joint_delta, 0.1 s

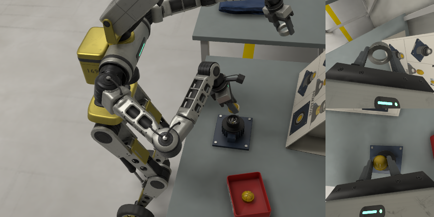R joints 74 34 -65 112 -118 96 54, 479 -97 141, 41 11 -90, 26 -97 0, 40. L joints 89 34 -64 63 -115 93 77, 636 284 214, 39 4 -92, 75 -60 28, 58. Torso joints 393. Base. Camera 596 -1172 1315, -24 64 -73, 97 24 -11

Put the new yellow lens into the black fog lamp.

R473527492509481476494492 L500500500500500500500491
